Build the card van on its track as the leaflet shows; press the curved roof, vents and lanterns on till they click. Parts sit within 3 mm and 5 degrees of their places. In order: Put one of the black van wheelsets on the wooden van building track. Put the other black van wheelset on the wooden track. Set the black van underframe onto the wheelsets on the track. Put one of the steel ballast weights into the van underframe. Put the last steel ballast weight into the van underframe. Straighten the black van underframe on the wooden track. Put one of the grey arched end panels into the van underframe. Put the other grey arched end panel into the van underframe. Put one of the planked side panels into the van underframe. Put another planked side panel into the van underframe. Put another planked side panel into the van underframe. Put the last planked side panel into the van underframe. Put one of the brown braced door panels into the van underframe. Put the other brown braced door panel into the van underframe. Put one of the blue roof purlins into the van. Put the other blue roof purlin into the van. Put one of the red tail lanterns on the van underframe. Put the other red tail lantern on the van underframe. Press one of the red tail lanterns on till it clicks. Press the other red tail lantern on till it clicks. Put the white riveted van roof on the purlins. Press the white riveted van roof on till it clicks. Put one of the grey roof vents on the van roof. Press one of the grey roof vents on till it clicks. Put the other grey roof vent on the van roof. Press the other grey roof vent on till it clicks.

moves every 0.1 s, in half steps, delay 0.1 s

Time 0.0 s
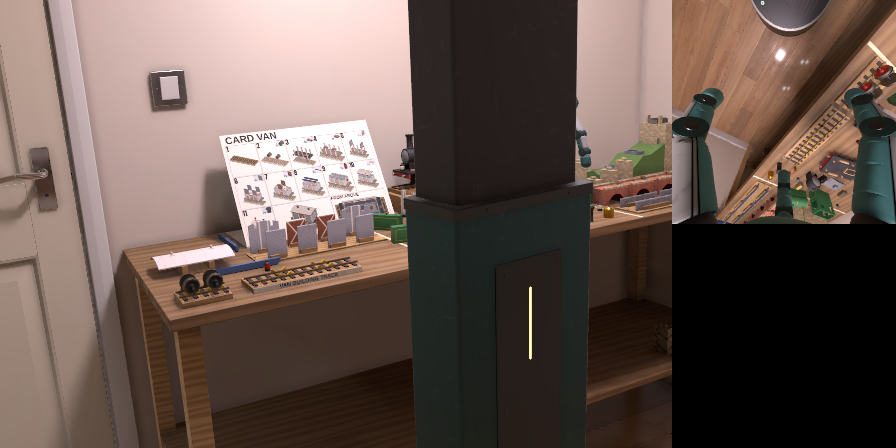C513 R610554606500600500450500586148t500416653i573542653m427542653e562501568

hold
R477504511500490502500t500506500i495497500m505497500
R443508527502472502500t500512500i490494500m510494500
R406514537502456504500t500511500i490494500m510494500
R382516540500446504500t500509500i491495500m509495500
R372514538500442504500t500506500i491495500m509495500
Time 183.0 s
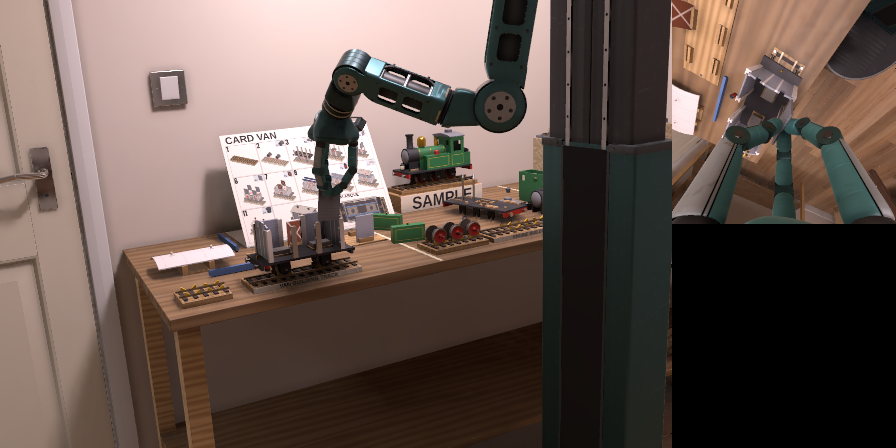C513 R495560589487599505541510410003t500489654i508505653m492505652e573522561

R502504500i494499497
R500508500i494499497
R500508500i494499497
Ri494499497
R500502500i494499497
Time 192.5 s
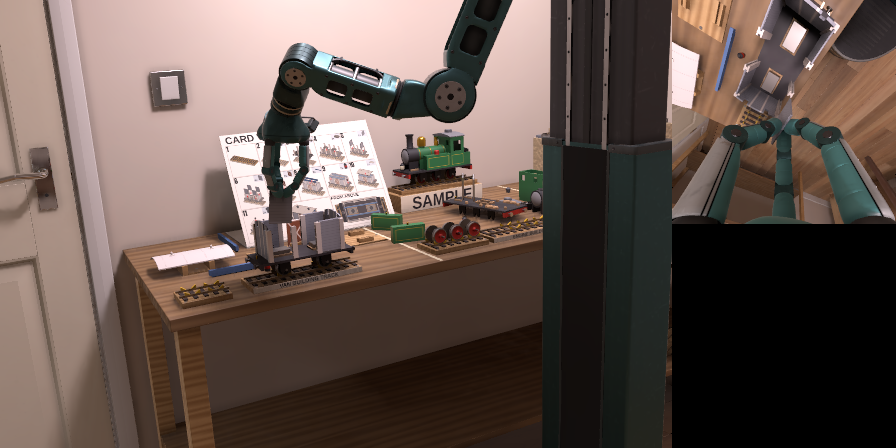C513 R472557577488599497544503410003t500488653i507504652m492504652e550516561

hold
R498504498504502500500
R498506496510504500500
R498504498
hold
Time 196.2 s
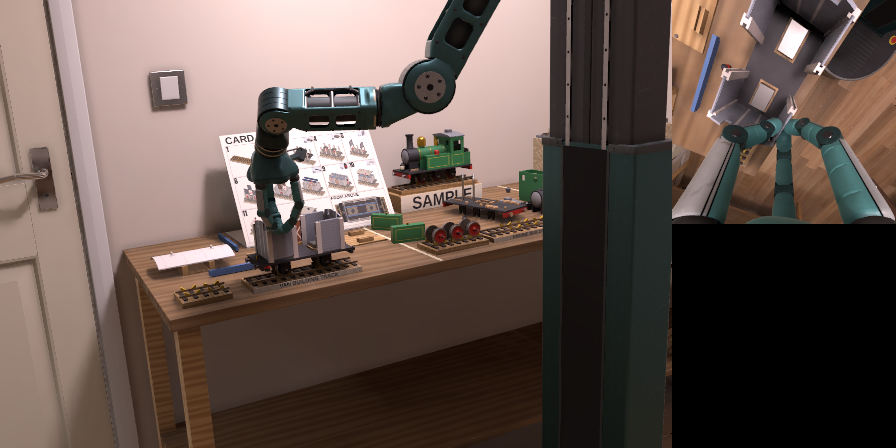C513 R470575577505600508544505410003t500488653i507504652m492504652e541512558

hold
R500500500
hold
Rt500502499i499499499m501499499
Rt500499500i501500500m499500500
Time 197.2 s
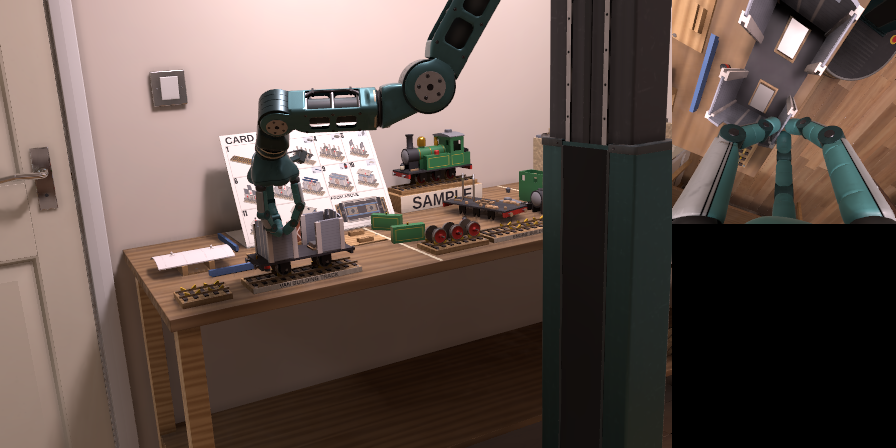C513 R470575577505600508544505410008t500485653i509505652m490506652e541511558

hold
hold
hold
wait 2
R500494500
R500486500
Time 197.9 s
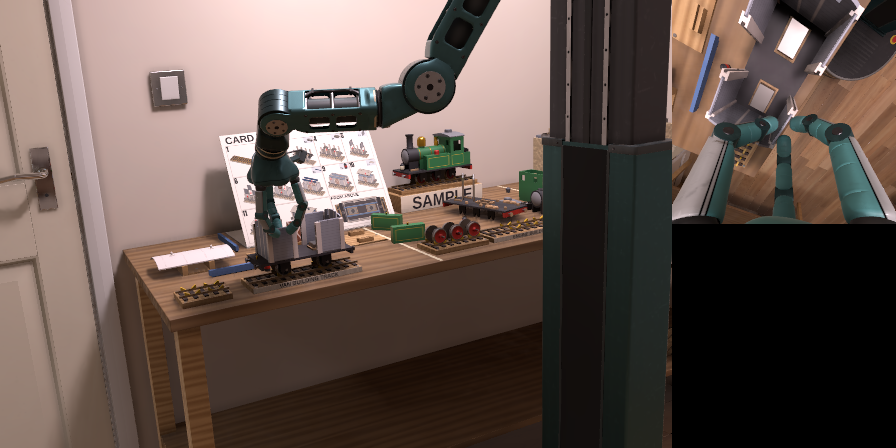C513 R470575577505600508544505410017t500483652i515508652m486508652e541512558

R500478500
R500472500
R502478500
R502490500
hold
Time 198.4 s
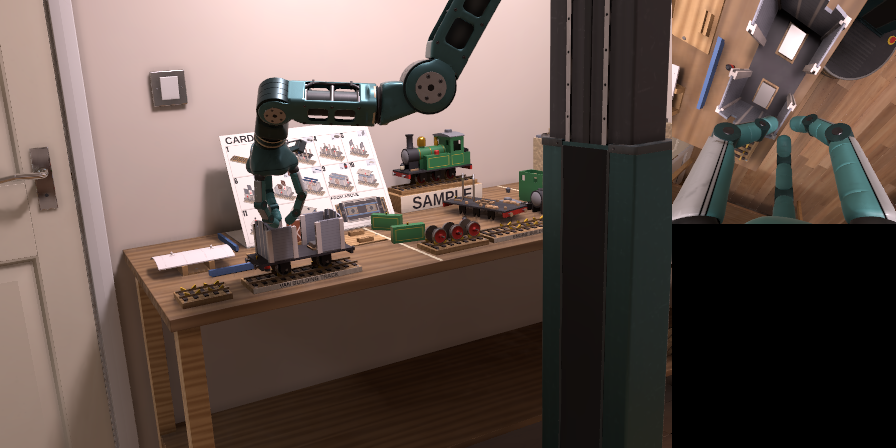C513 R470570577504600508544505410017t500483652i515509652m486508652e541512558

hold
R526480524498502500500t500497500i503502500m497502500
R557458551498504502500
R585448574496506504500
R602452586494508504500
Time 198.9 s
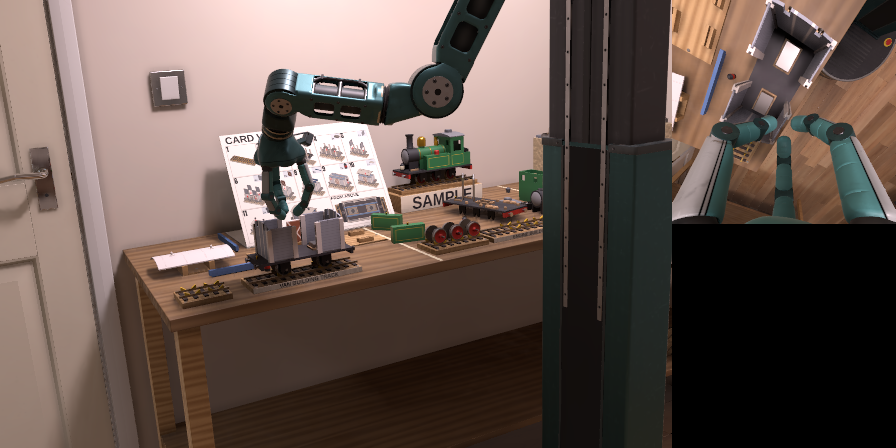C513 R477564583503600507542505409022t500480652i517510652m483510652e551516562

R610472594492512504500
R608496596494516502500
R596514586496516502500
R577518569496514502500
R545514539
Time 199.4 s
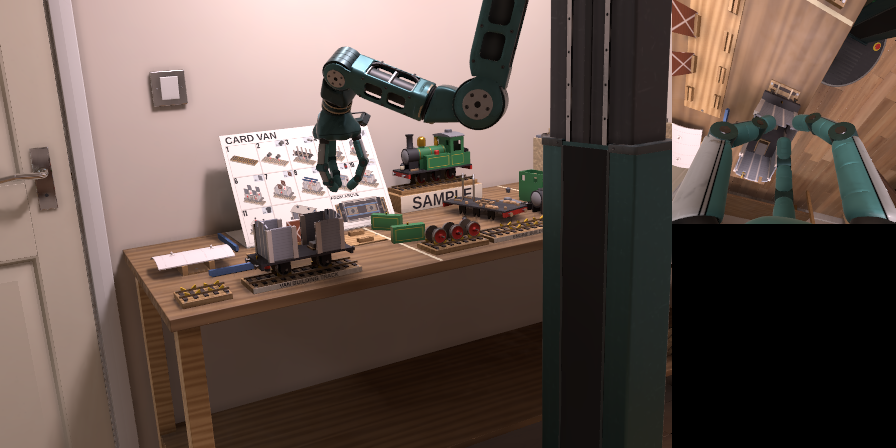C513 R504561607500600501531501405024t500480652i518510652m483510652e569521566

R516506514500504500500
hold
hold
hold
hold
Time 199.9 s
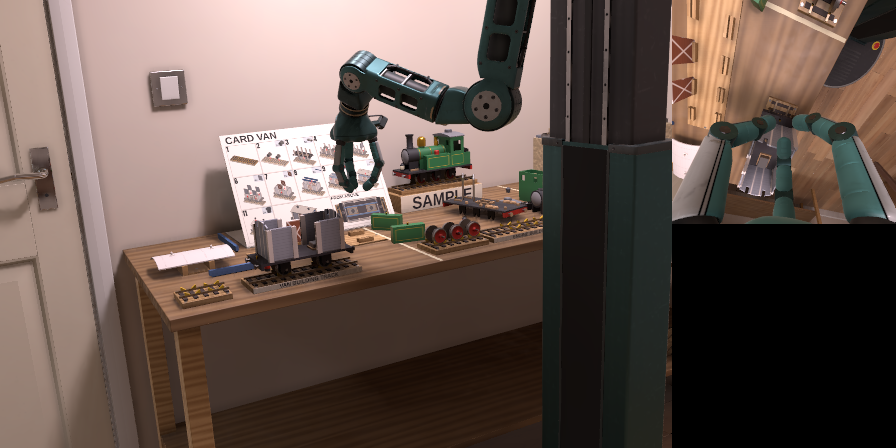C513 R508562610500600500528500404024t500480652i518510652m483510652e571522566

B502500499
B510500496
B521500491
B532500486
B542499481
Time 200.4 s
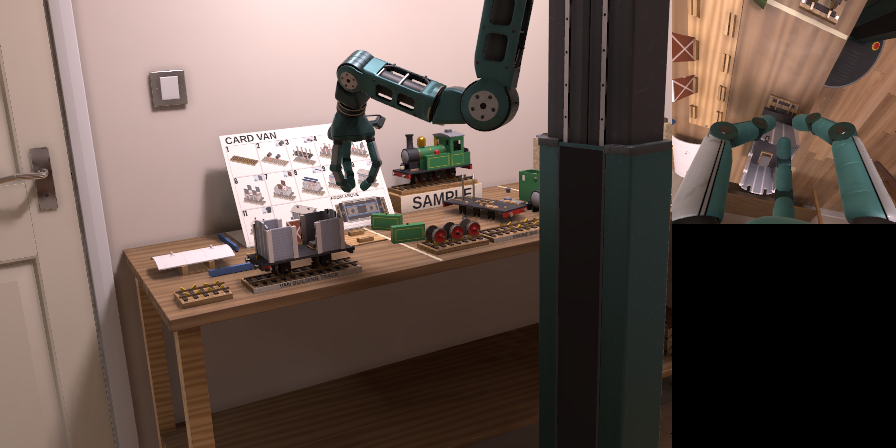C513 R504562609499600500527500404024t500480652i518510652m483510652e564522563

B551499477
B558499475
B563498474
B567498471
B569498471
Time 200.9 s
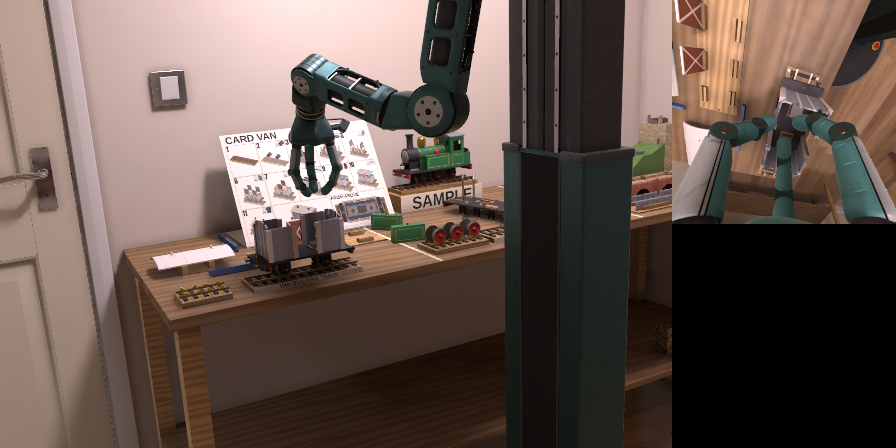C513 R481562605500600500518500402024t500480652i518510652m483510652e535522554

R498500500 B570498472
B568498472
B564498474
B559498476
B552499479
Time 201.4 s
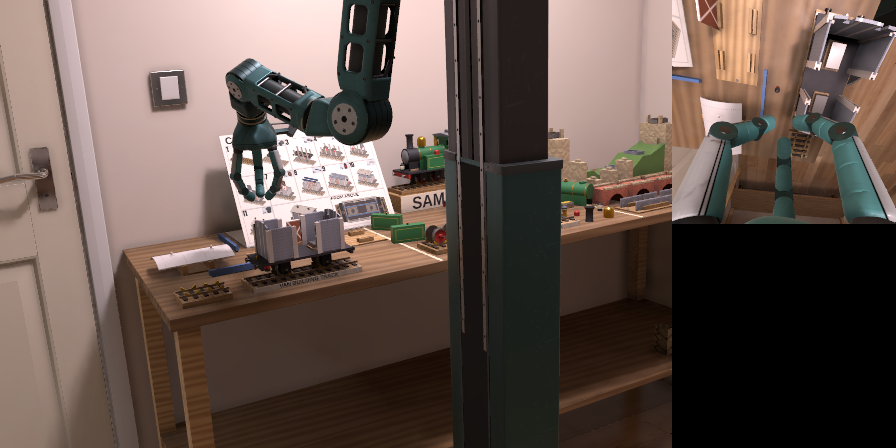C513 R452562603500600500508500400024t500480652i518510652m483510652e502522547

B544499483
B535499486
B524499489
B513500496
hold
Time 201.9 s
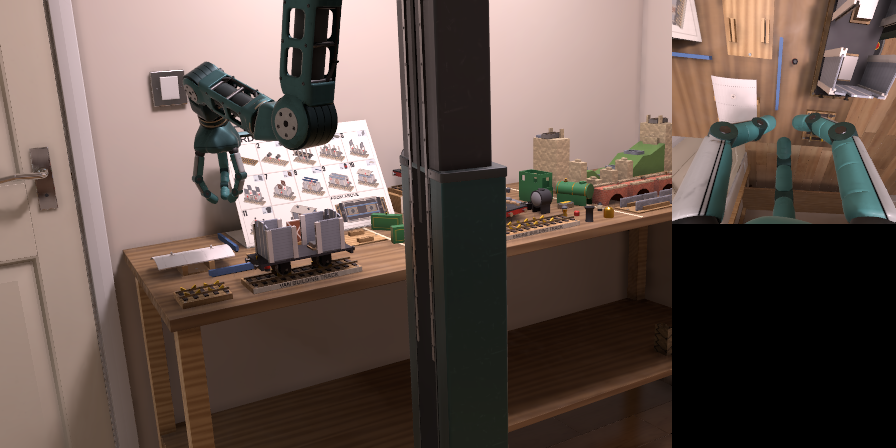C513 R437562604500600500502500400024t500480652i518510652m483510652e486522545

hold
hold
hold
hold
hold
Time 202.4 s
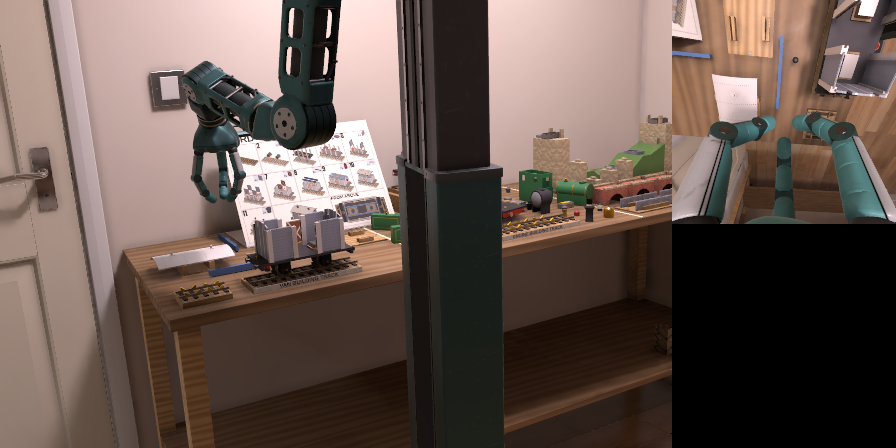C513 R438562603500600500502500400024t500480652i518510652m483510652e486522545

hold
hold
hold
R524512533500514500500
R546524568500530500500
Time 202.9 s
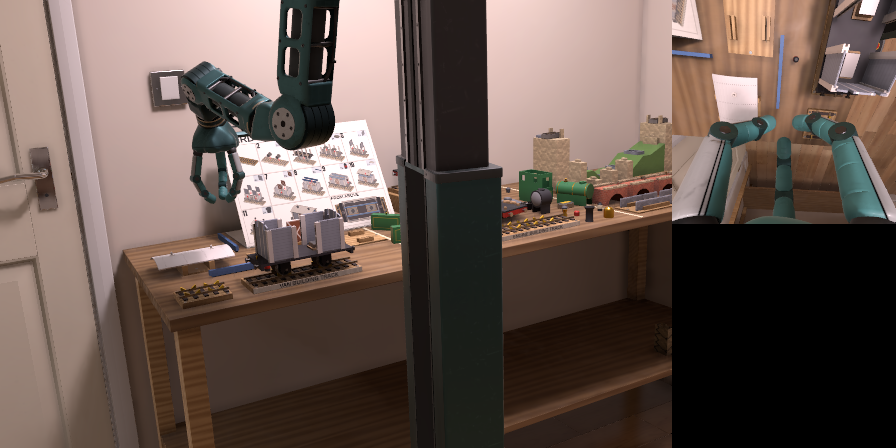C513 R438562604500600500502500400024t500480652i518510652m483510652e486522545

R562534594502540501500
R573536610502544501500
R581540614502544501500
R581540616502542501500
R579540615504540501500
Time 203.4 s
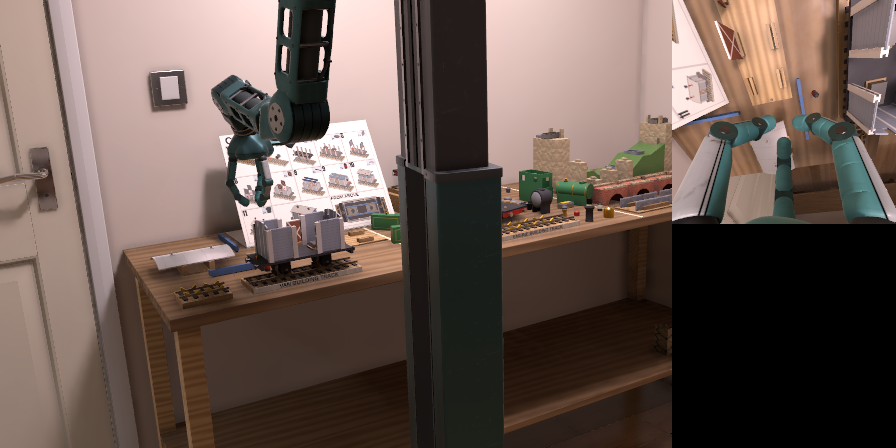C513 R456572630499600501465500406024t500480652i518510652m483510652e484519559

R575538610504536501500
R557542583502526501500
R536542552502516499500
R515528523
hold
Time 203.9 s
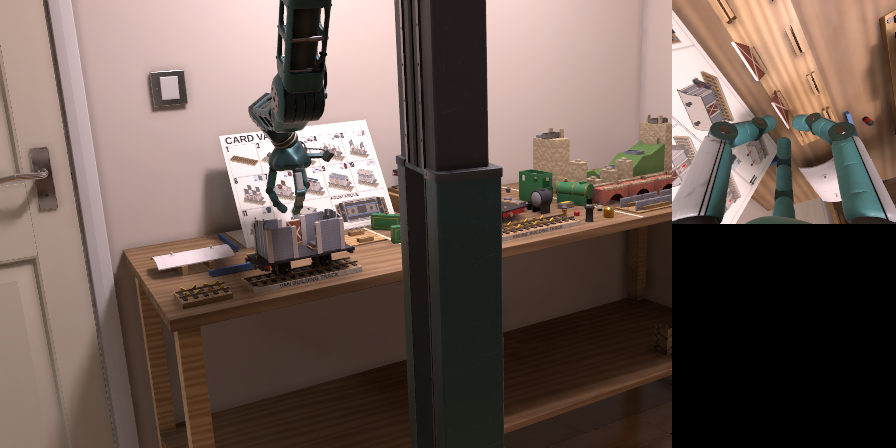C513 R471583652498600502444500417024t500480652i518510652m483510652e483512575

R500500500
hold
hold
R498514501t500503500i498499500m502499500
R496528501500498500500t500505500i496498500m504498500
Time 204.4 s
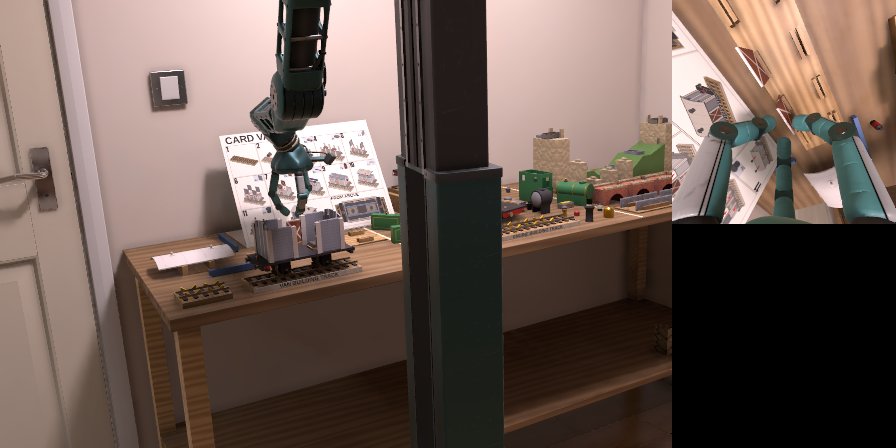C513 R471583652498600503444501417024t500480652i518510652m483510652e483512575

R496530501t500505500
R498522499t500505500i496498500m504498500
Rt500505500i496498500m504498500
R500502500t500505500i496498500m504498500
Rt500505500i496497500m504498500
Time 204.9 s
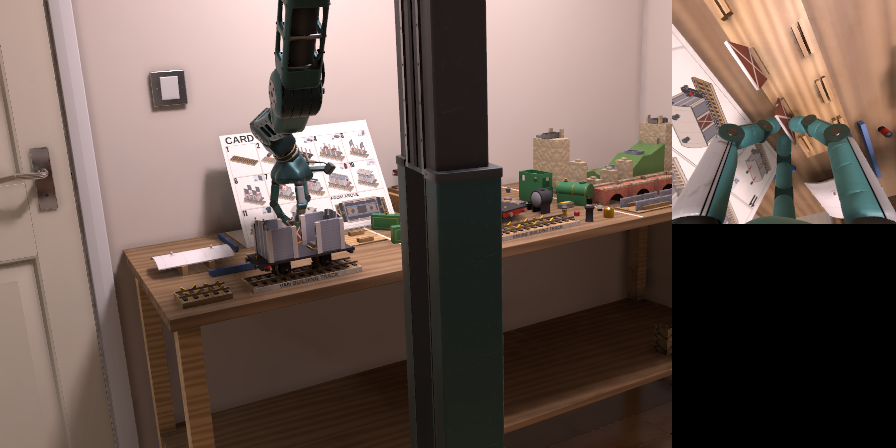C513 R470589652498600503444501417011t500488653i513507653m488507652e482511577

Rt500505500i496497500m504497500
Rt500501500i499500500m504497500
Rm505497500
Rt500501499i498499499m503498499
Rt500505498i493496497m504497497
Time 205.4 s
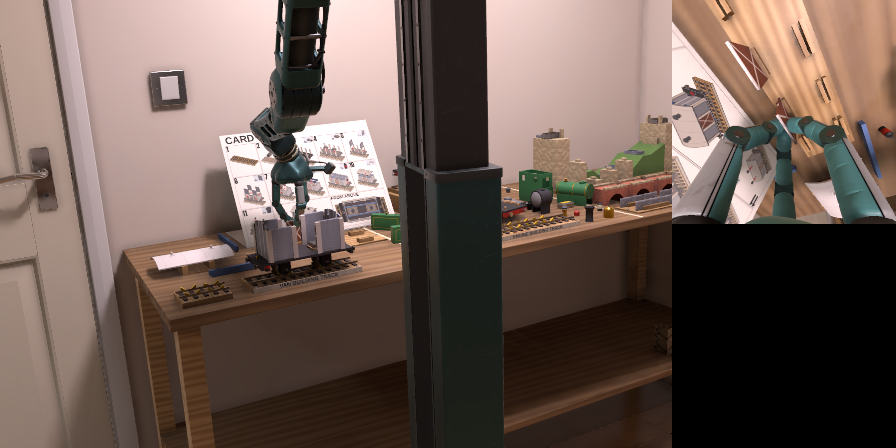C513 R470589652498600503445501417005t500490653i511507653m493504653e482511577

hold
hold
R500482500
R502462499
R502444493
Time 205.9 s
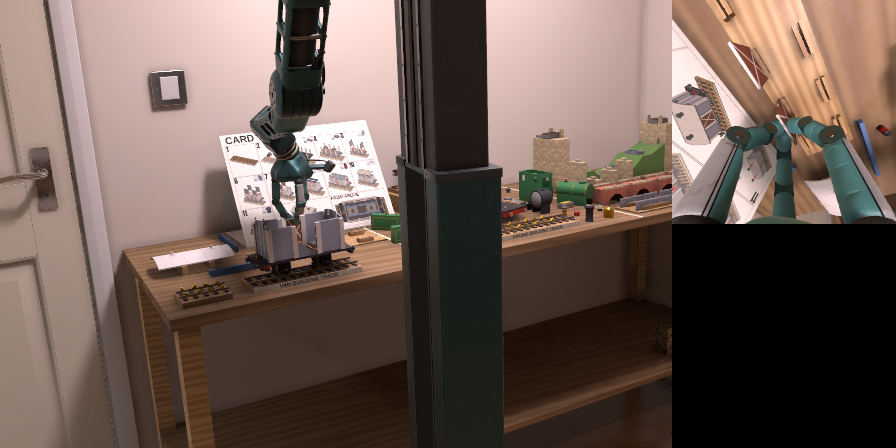C513 R470585652498600503445501417003t500492653i510506653m493504652e483512575

R503436482
R508430454499500502500
R514430425497500503500
R518432403495502504500
R521434392495502504500
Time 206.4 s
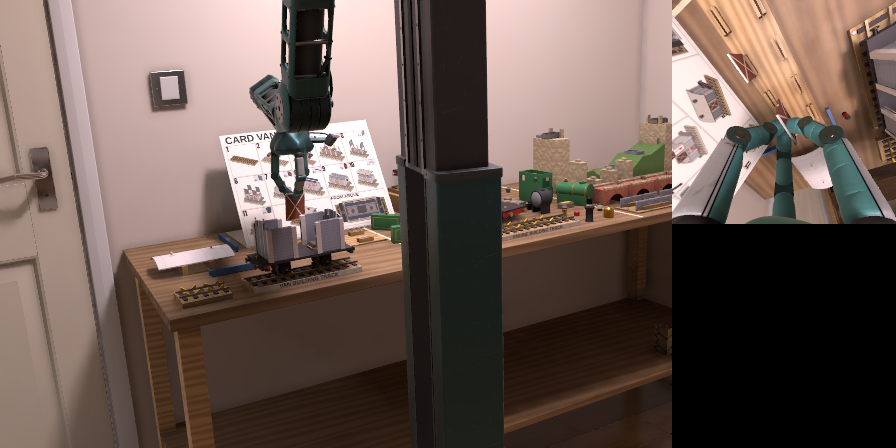C513 R473567638496600502444500417003t500492653i510506653m493504652e487518561

R521440386493500504500
R523448383493500504500
R523462379493500504500
R524476374493500504500
R524486373493500504500
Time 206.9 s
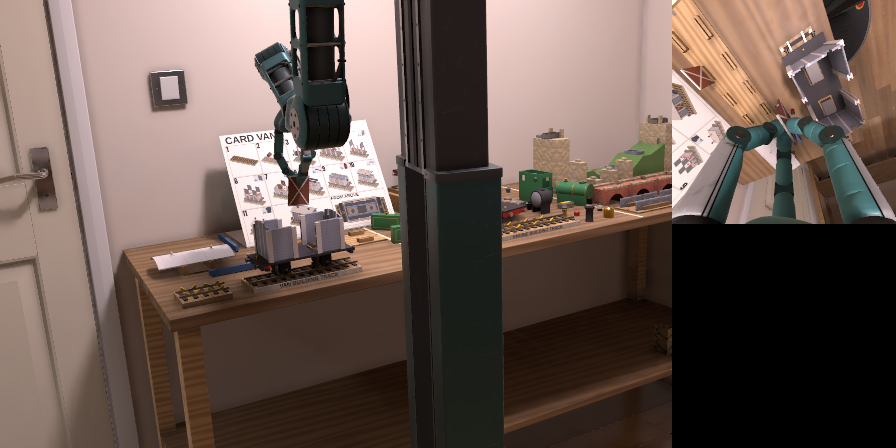C513 R479555607492600498444494417003t500492653i510506653m493504652e496523538

R523494377493500504500
R518508403495498504500i493498497m503498498
R513520436i493498497
R506516469496500501500i493498497
Ri493498497
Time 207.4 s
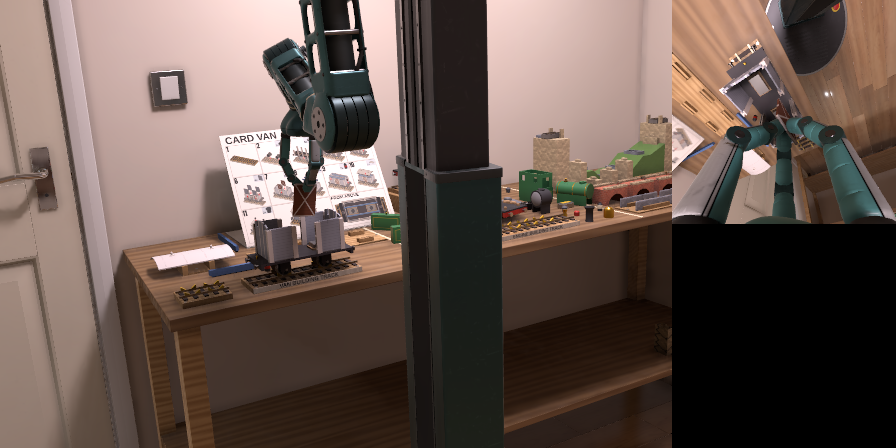C513 R483556585490599494445490417003t500492653i510506653m492504652e505520518

R499502502i493498497
Ri493498497
Ri493498497
R498506501495498497500i493498497
R494512502492498494500i493498497
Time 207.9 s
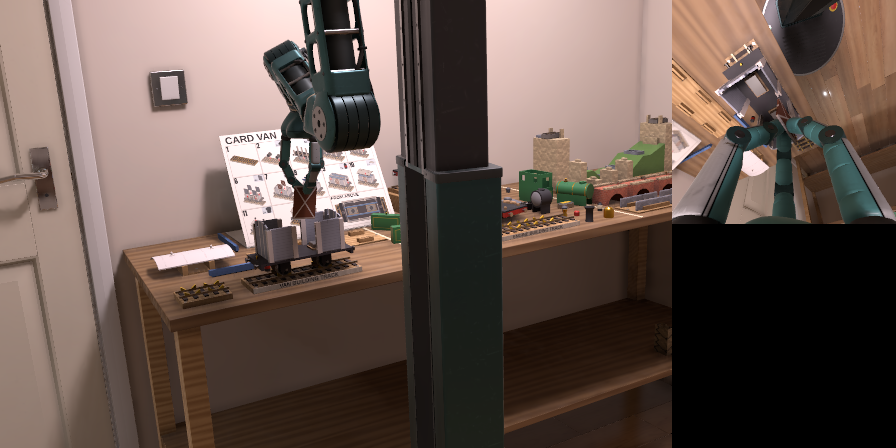C513 R483557585490599493445488417003t500492653i510506653m492504652e505521519

R495510504494498493500i493498497
Ri493498497
Ri493498497
Ri493498497
Ri493498497
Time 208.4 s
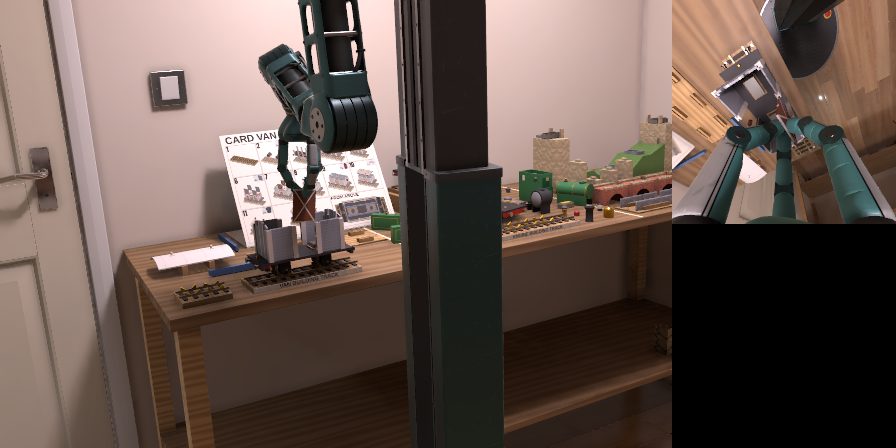C513 R482558586493599490445488417003t500492653i510506653m492504652e504521522

Ri493498497
R499500498i493498497
R499502496502500499500i493498497
R499502496i493498497
Ri493498497
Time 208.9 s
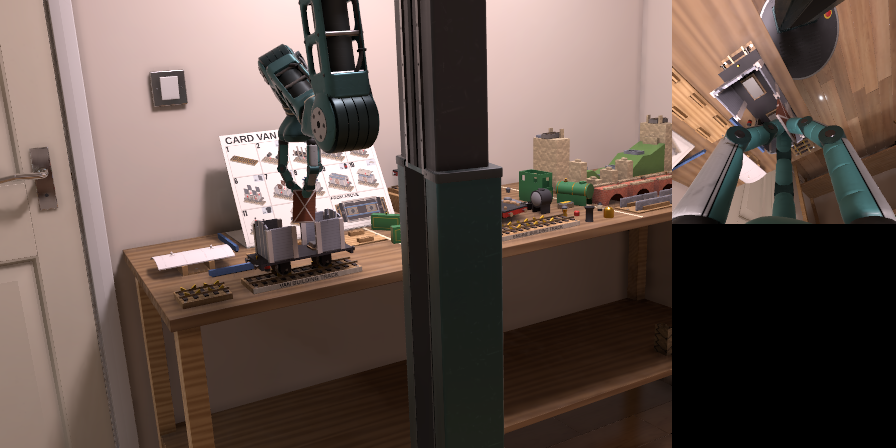C513 R482559585494599491445489417003t500492653i510506653m492504652e505521521

Ri493498497
Ri493498497
Ri493498497
Ri493498497
Ri493498497
R501500502498498501500i493498497
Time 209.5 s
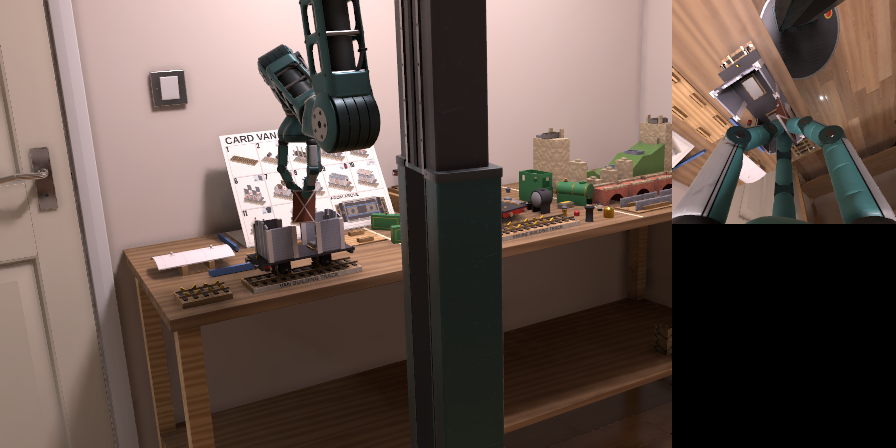C513 R482559585494599491445489417003t500492653i510506653m492504652e505521521

Ri493498497
Ri493498497
Ri493498497
Ri493498497
Ri493498497
R499502498i493498497
R499504498i493498497
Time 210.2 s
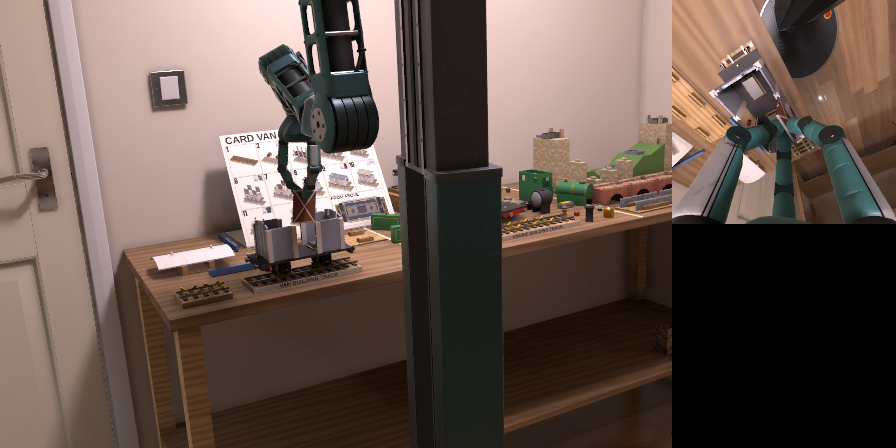C513 R482559585493599490446488417003t500492653i510506653m492504652e504521521

R500506500i493498497
Ri493498497
R500502500i493498497
Ri493498497
Ri493498497
Ri493498497
R502500501501500502500i493498497
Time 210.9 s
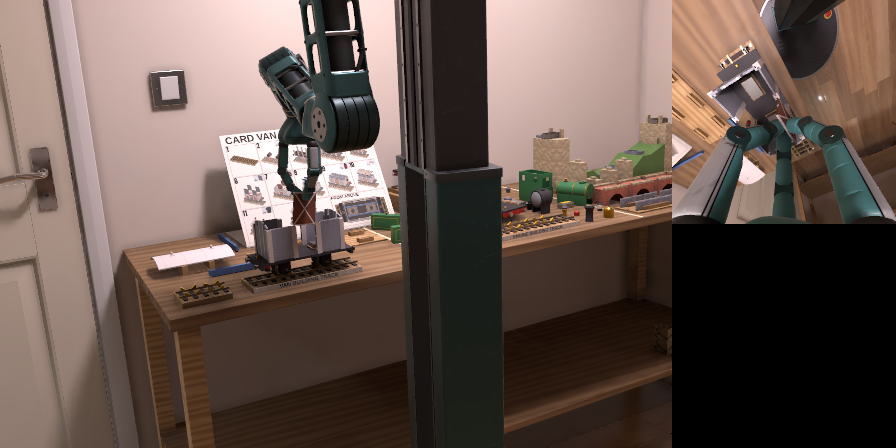C513 R482560585493599490446488417003t500492653i510506653m492504652e505521521

R505500503499500504500i493498497
R507502502499500504500i493498497
Ri493498497
R502506501i493498497
R500508500i493498497
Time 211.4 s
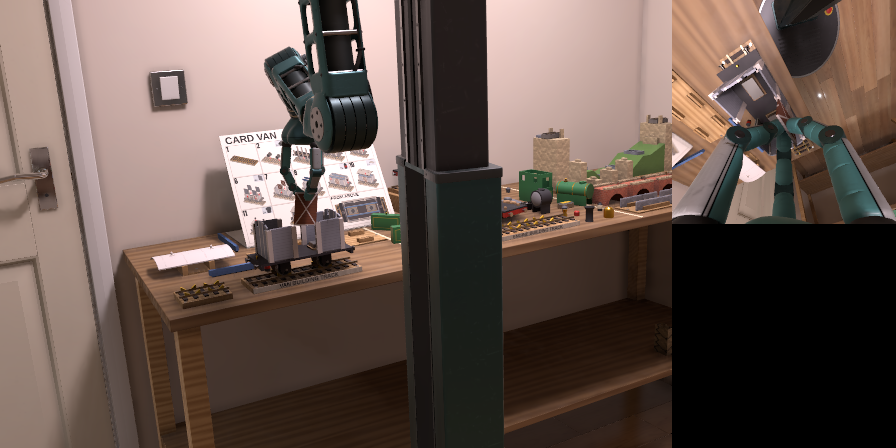C513 R483560586491599490446486417003t500492653i510506653m492504652e504521520

R500508500i493498497
Ri493498497
Ri493498497
Ri493498497
Ri493498497
R497502497503500495500i493498497
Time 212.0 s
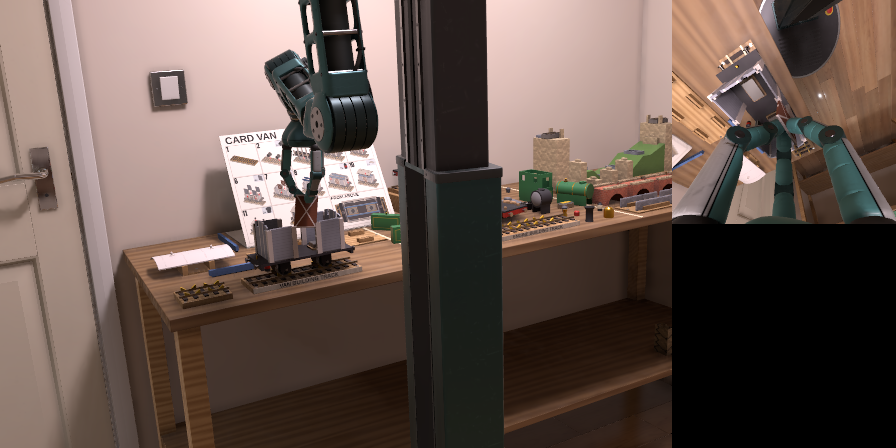C513 R483561586491599490446486417003t500492653i510506653m492504652e504521519

R490508493509500487500i493498497
R485514492510500485500i493498497
R490522493509500487500i493498497
R495530497504500493500i493498497
R498536499i493498497
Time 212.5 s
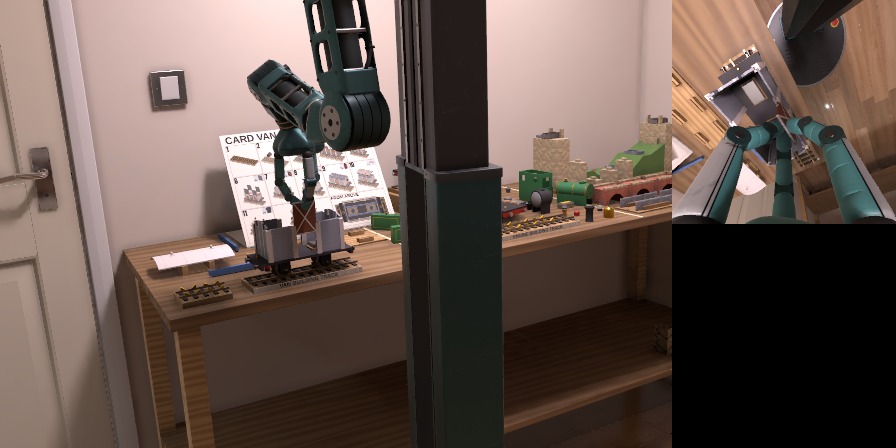C513 R481566584502600496446498416003t500492653i510506653m492504652e509520520

R498538501i493498497
R500538500i493498497
R500532500i493498497
R500524500i493498497
R500516500i493498497
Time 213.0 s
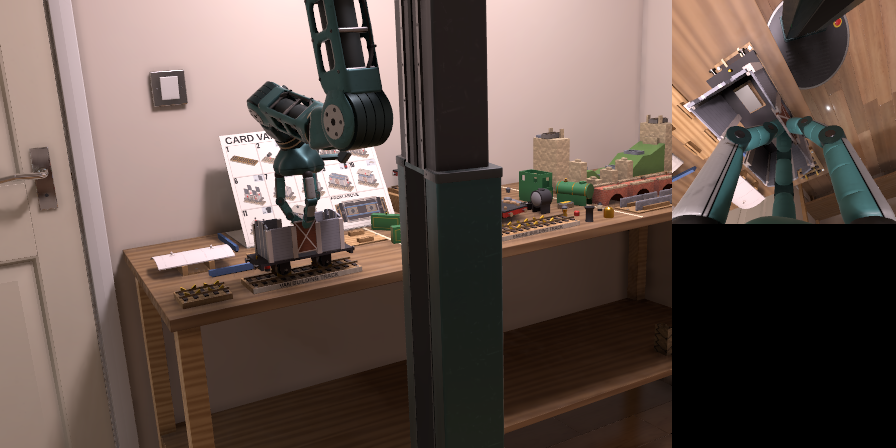C513 R481575584502600496446497416003t500492653i510506653m492504652e509520519

Ri493498497
Ri493498497
Ri493498497
Ri493498497
Rt500502499i496499498m501499499
Rt500499500i499500500m501500500
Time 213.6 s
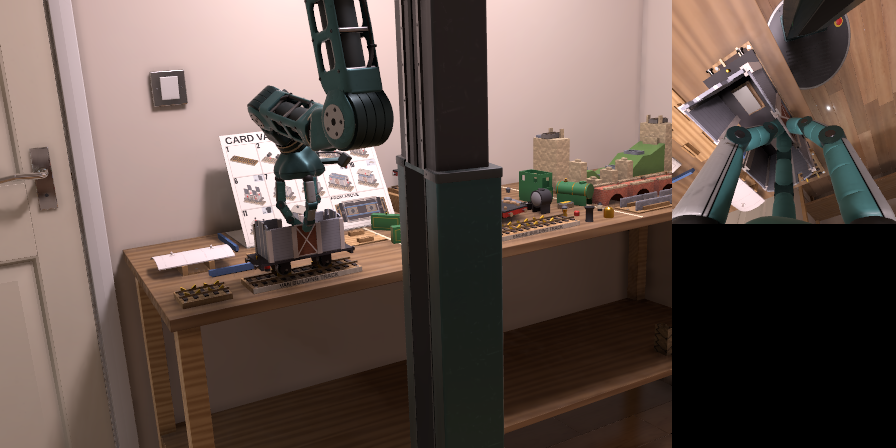C513 R481575584502600496446497416003t500492653i510506653m492504652e509520519

Ri501500500m499500500
Rt500498500i501501500m498501500
Rt500498500i502501500m498501500
Rt500497500i502501500m497502500
Rt500493500i505503499m494503500
Ri503502499
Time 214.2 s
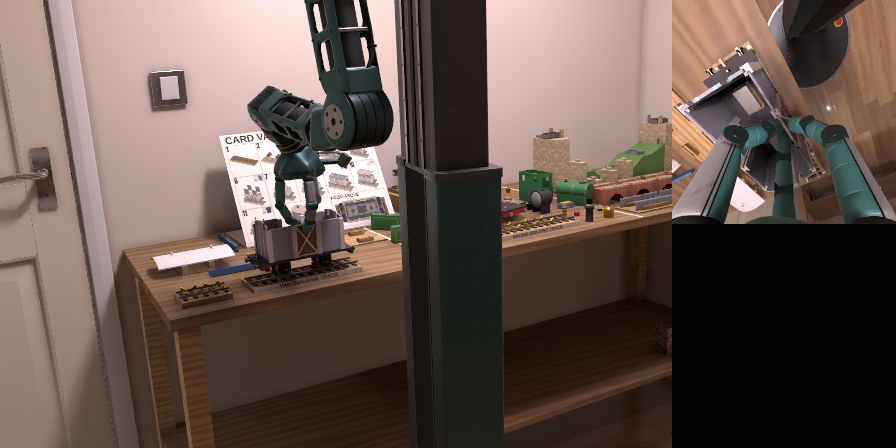C513 R481576584502600496446497416009t500489653i513507653m490506652e509520519

Ri501501499
hold
hold
hold
R500496500
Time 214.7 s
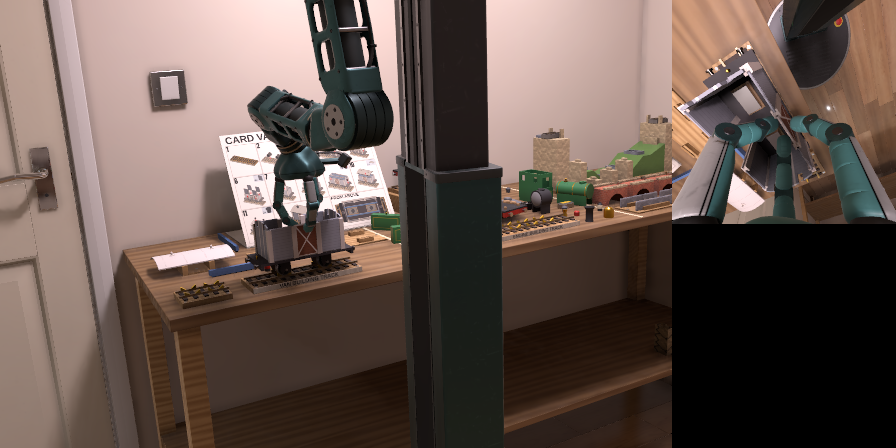C513 R481576584502600496446497416018t500483653i515509652m485508652e509520519

R500488500
R500480500
R500472500
R500476500
R500486500
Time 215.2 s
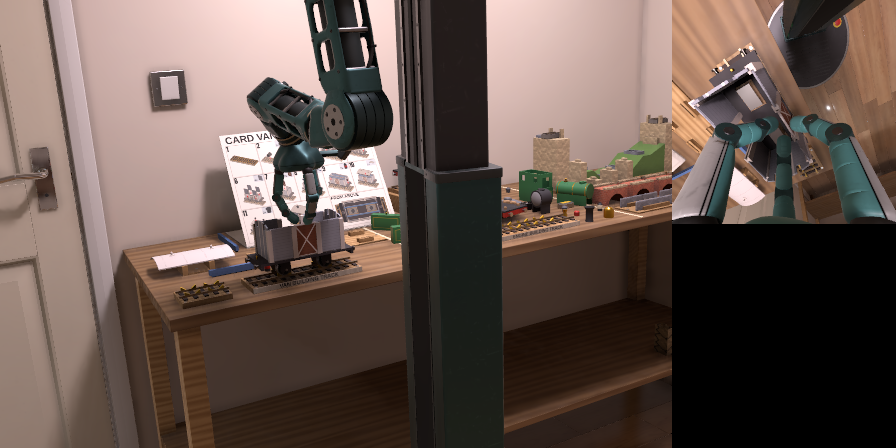C513 R481570584501600496446497416018t500483653i515509652m485508652e509520519

hold
hold
hold
R500486515500502500500t500496500i503501500m497502500
R500474535500504500500
R501482577502506499500t500497500
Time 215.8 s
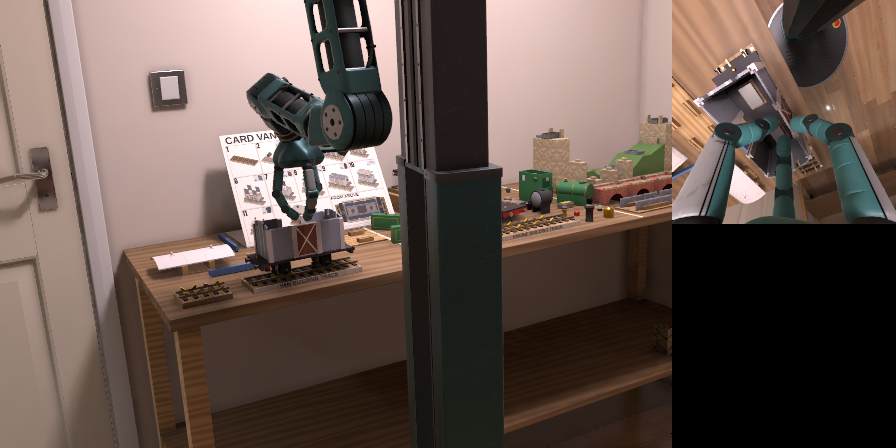C513 R481568586501600496445497417020t500481653i516509652m484509652e506521522

R503500612502508499500
R503512632502508501500
R503516634
R503516634504502501500
R507516633
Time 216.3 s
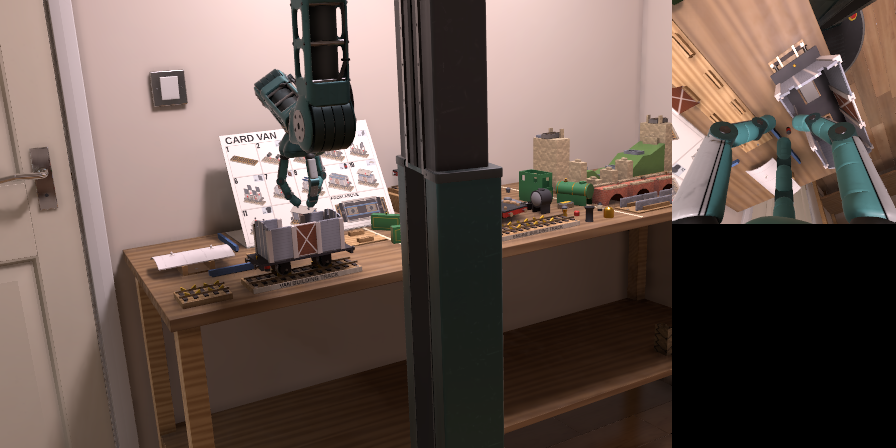C513 R481569616500600497441498420024t500480653i518510652m482510652e493522546

R511520632504500501500
R515524631504498501500
R520532629507494502500
R526538619507492502500
R523542587507494502500
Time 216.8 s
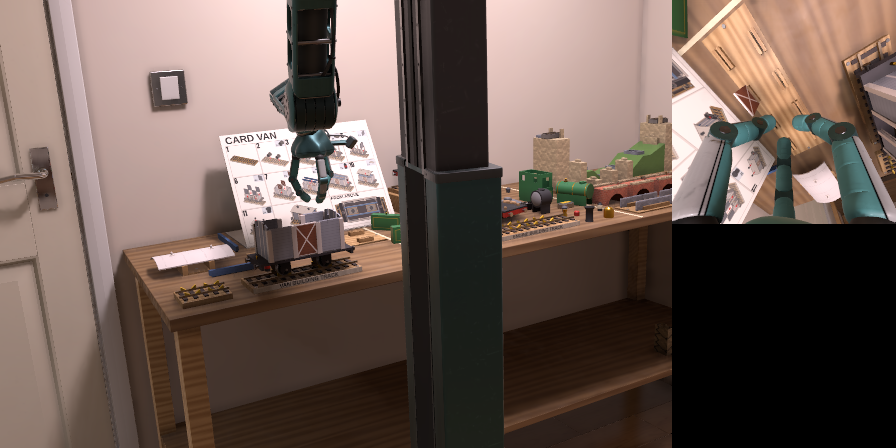C513 R486576651499600500442499418024t500480653i518510652m482510652e489513575

R514542550
R506528519
R499510504
hold
hold
